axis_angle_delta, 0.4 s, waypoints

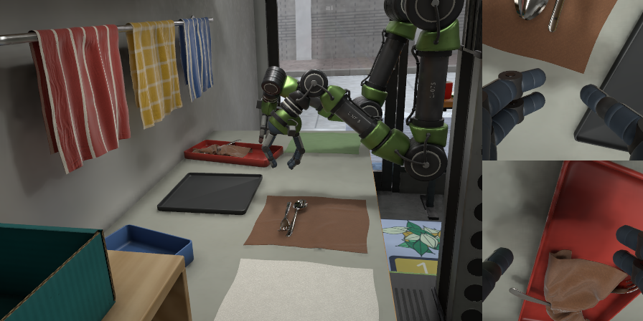R 578 -182 73, 20 0 -98, -16 99 -3, 88, tips 0 -53 145, 12 53 147, -12 52 147. L 450 225 112, 9 0 -100, 96 28 8, 30, tips 0 24 145, 12 -23 146, -12 -23 147. Base. Camera 284 1332 515, 24 -91 -33, -97 -23 -6

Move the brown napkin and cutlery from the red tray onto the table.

right position: 2.2 2.0 0.8; rotation: -0.18 0.17 0.97 17.1; gripper: 7.6; thumb: 0.0 0.7 0.0; index: 0.0 -0.6 0.0; middle: 0.0 -0.7 0.0
left position: -0.1 0.0 0.0; gripper: 3.0; thumb: 0.0 0.0 0.0; index: 0.0 0.1 0.0; middle: 0.0 0.0 0.0
base: 0.0 0.0 0.0
